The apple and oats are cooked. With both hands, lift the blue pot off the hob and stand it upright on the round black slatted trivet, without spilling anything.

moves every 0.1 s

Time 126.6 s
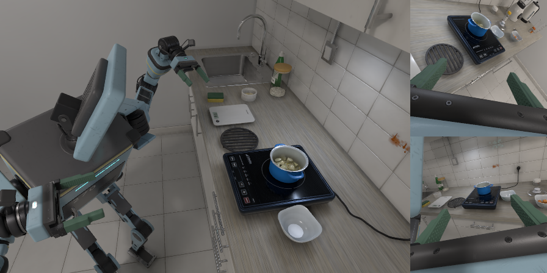C539 R436607335588507546547496412110e366665268 L492612477561550439443474422110e420648533

hold
R500497500 L500497500e494493500
R499490501e499490501 L499490501e483481500
R498481501e498482501 L498482501e478470500
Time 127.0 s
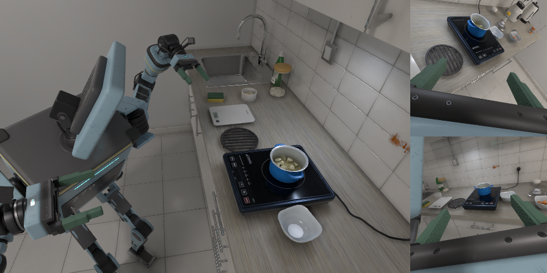C539 R436604335588507546547496412110e366663268 L491609477561550439443474422110e417644533

R499475500500500499500e499476501 L499476501499500499500e481465500
R500475500e501476501 L500475500e486467500
R500479500e500479502 L500479500500500500500e490471500
R500482500e498482503 L500482500e491473501
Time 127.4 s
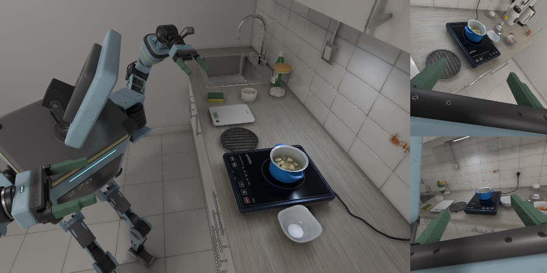C539 R436594335588506546547496412110e366653268 L491599477562549438443474422110e411630533

R501485500e495485503 L501485500e489473501
R502491499500500501500e493490504 L502491499e488477500
R502499498e495497502 L502498499500500501500e492486500
R501502499
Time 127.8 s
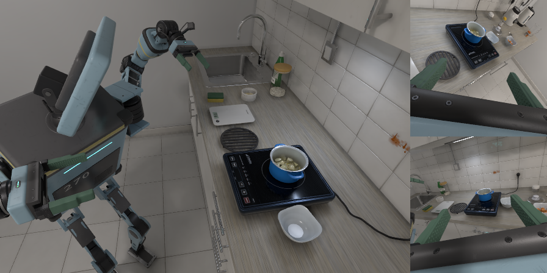C539 R437591335588507546547496412110e363648270 L492596477561550438443474422110e407621533

L500500500
hold
hold
L500500500
L503503501499499502500e504500500
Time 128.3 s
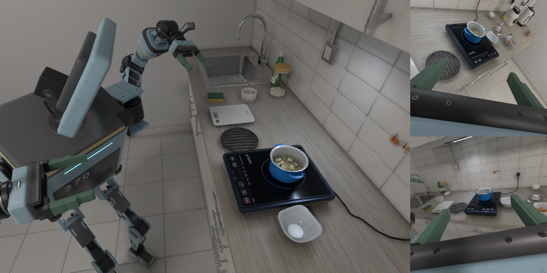C539 R437591335588507546547496412110e364649270 L492596477561550438443474422110e407621533

L509508503498498505500e510504502
L516514505496497509500e517505503
L522520505495495513500e523508504
L527526505494493517500e530507503
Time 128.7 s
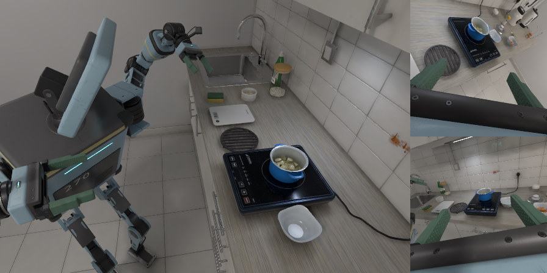C539 R436591335588507546547496412110e364649270 L498602479557554438451462421110e413623534

L531532503494492520500e536509502
L535539501495490523500e542509500
L538545498497489526500e545508498
L538548495500487527500e548509495
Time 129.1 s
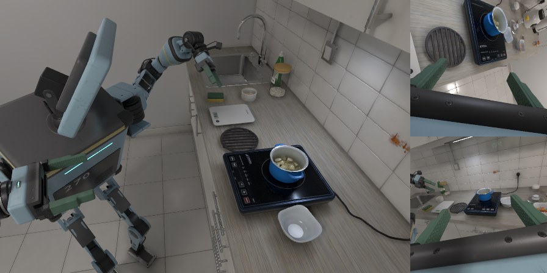C539 R436591335588507546547496412110e364649270 L513618479545567441478444420110e430627535

L537551491503485527500e551508491
L535551488506484527500e552505487
L533550487509483526500e550500484
L529548487512482523500e547499482
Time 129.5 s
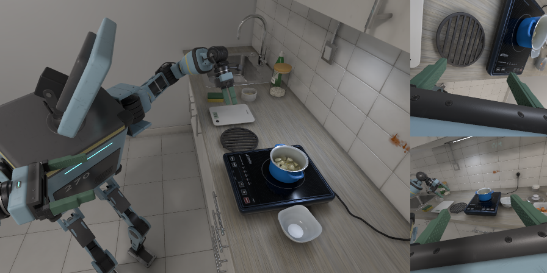C539 R437591335588507546547496412110e364649270 L528640475527585455519449416110e452629529

L525543488514481520500e545499480
L522536490516481516500e541496479
L519530492517482512500e536494478
L516525494517484509500
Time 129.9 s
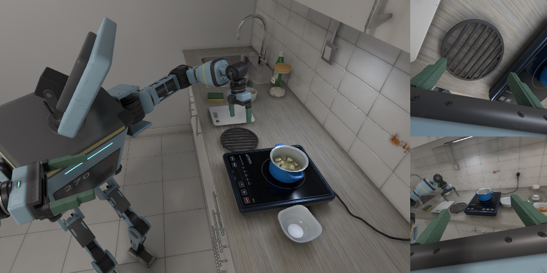C539 R437591335588507546547496412110e364649270 L538656471512597481553477418110e470627520

L513519497516485506500
L511512498513487504500
L508508499510491502500
L506505500508494501500
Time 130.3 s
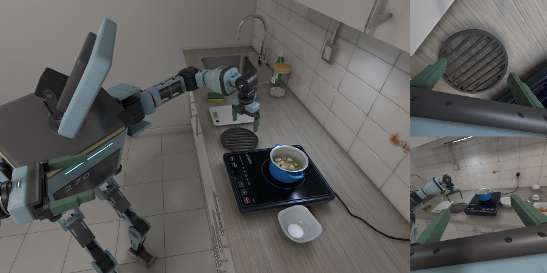C539 R437591335588507546547496412110e364649270 L543662470507600502568497427110e479626513

L503502500e506496495
L501501500501499500500e502497499
L500500500e499499501
Le501500500
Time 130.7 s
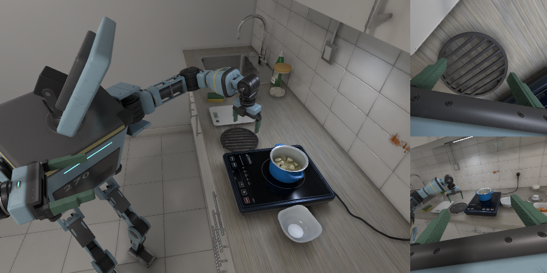C539 R436591335588507546547496412110e363649270 L544663470506600506570500429110e481625511

hold
L502500502
L507503509499500501500
L513506516497500503500
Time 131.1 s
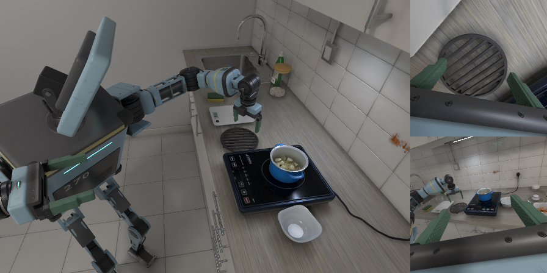C539 R436591335588507546547496412110e363649270 L545663471505600506570500429110e481625511

L518511521495500505500
L519516523494500506500
L516523521493500507500
L512528516493500507500
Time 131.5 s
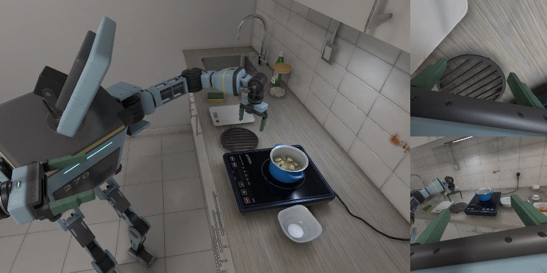C539 R436591335588507546547496412110e363649270 L552670480496600496570500429110e483626509

L506529508496500504500
L502526503
L499519500500500500500
L499512499
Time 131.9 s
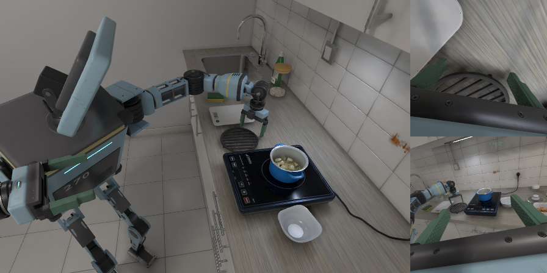C539 R437591335588507546547496412110e363649270 L554681482492599493570500429110e484627508

L500506499
hold
hold
L493499494
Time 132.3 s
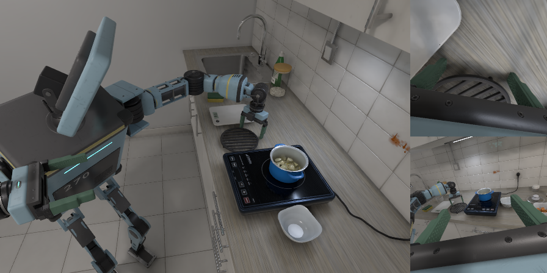C539 R437591335588507546547496412110e363649270 L554682482492599493570500429110e484628508

L486499487
L483500484
L483500484
L485500485
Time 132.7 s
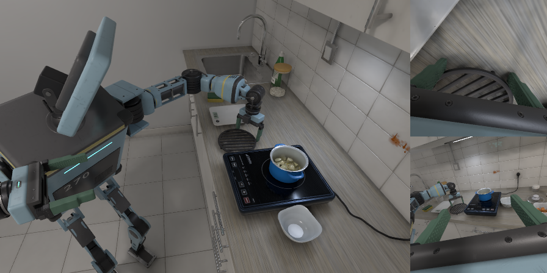C539 R437591335588507546547496412110e363649270 L548682476493600493570500429110e481628511

L488500488
L493500492
hold
L499500499
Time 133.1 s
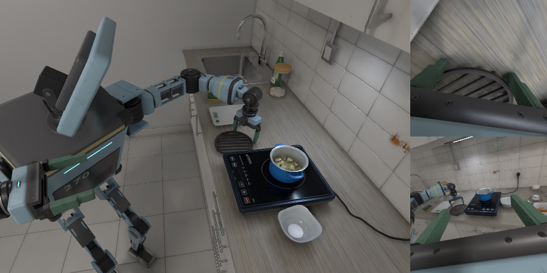C539 R437591335588507546547496412110e363649270 L544682473493599493570500429110e480627512

hold
R500500500500500500473
R503501502 L499500499
R507502504 L497499497
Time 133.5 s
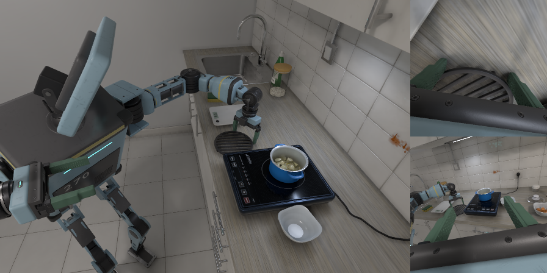C539 R437591335588507546547496412083e364649270 L544682473492599493570500429110e480627512

R510503505 L497497497
R514504506 L499494499
R522507511 L500490500500498500500
R532510516 L500488500500497499473
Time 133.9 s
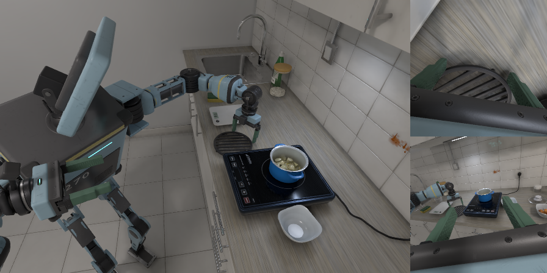C539 R445594339588507547547496412083e370649272 L543679472493599493572500430110e480627512

R540512520 L501487499500495499500
R544514521500500501500 L502485498501492499500
R545516521 L503485497501491498500
R545517522 L503485496501491498500
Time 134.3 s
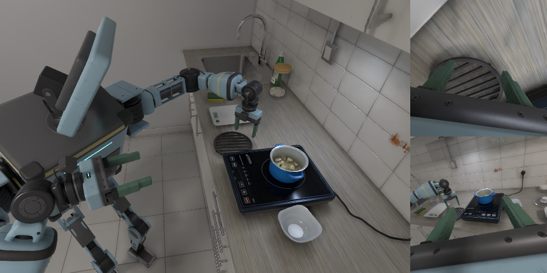C539 R464600348588508547547497412083e385652279 L544673471496600493579499439083e480627512

R545518522500501500500 L503484494501490498500
R545518522 L504483492501490498500
R545519521 L506483489502490498500
R544520521501500501500 L508481486502490498500
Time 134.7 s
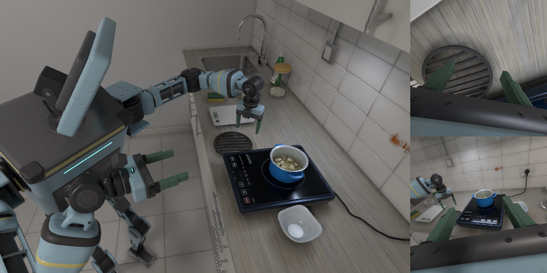C539 R484608357588508546547497412083e399657289 L546666467500600495587497451083e482626510

R544522520 L510480482501489498500
R543523520e520506523 L511479478501488498500e514491483
R542524520500501501500 L513477473502488498500
R541525519 L516474469502487497500
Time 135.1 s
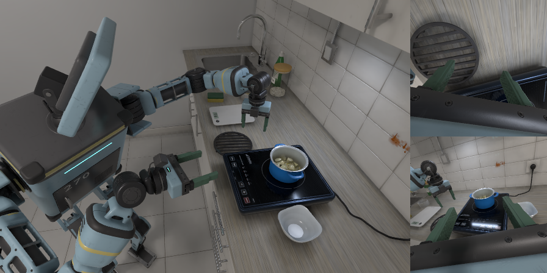C539 R502618366588509546546498411083e408660300 L552656457504600498594495467083e488622503

R539527517 L518474464502487497500
R537529516 L520474461502486497500
R533530514501500501500 L521475459502486497500
R529531512 L521477458502486496500
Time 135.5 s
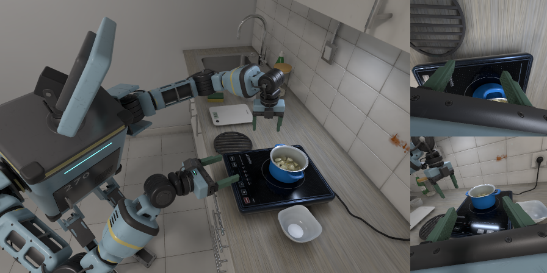C539 R517630373588509546547499411083e413663310 L560645440508600502599492487083e498617486

R525532511 L521480459502485496500
R521533509500501501500 L520483461502484496500
R515530507 L516490470502486497500
R509526504e499506506 L511497480501489497500
